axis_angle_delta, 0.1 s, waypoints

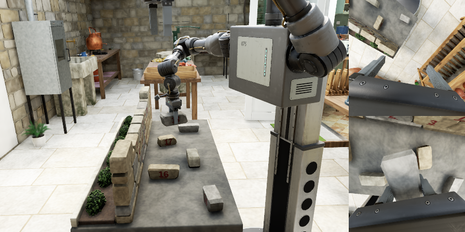R 295 -467 178, 0 -1 -100, 1 -100 1, 56. L 544 139 671, 0 0 -100, 0 100 0, 110. Base. Camera 802 936 702, -32 -89 -32, -94 35 -3

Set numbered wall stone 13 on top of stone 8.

right position: 3.7 6.1 2.2; rotation: 0.00 0.00 1.00 13.0; gripper: 4.4
left position: 0.0 0.1 0.0; rotation: -0.98 -0.17 -0.10 0.1
base: 0.0 0.0 0.0
